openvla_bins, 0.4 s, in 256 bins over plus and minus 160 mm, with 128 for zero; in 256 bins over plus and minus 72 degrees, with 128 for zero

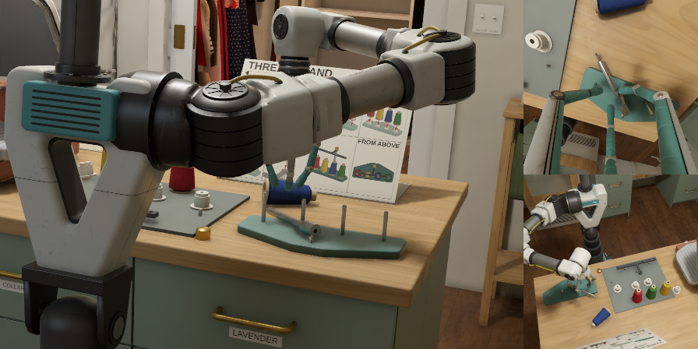R 49 15 1644, -5 99 14, 89 11 -44, 36, tips 0 -24 200, 21 12 200, -21 12 199. Base. Camera 1414, 6 -97 -25

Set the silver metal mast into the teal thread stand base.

127 132 129 128 129 128 52 128 128 128 128 128 128 128 128 128 128 128 128
